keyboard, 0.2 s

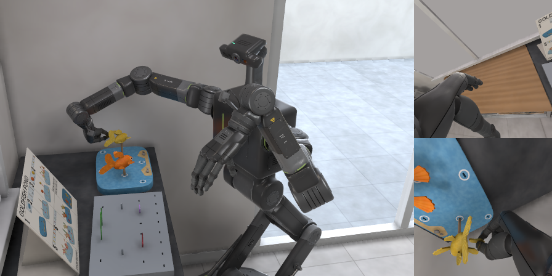R -417 942 1831, 66 34 67, -50 86 5, 0, tips 15 40 124, 17 54 125, 7 45 63, -10 43 56, -22 42 50. L 36 606 960, 0 100 0, 81 0 58, 96, tips 15 12 123, 21 -106 124, 4 -106 125, -13 -107 122, -28 -104 102. Base. Camera 1089, 1 46 89, 100 -3 0

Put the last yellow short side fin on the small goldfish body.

R> d4 f2
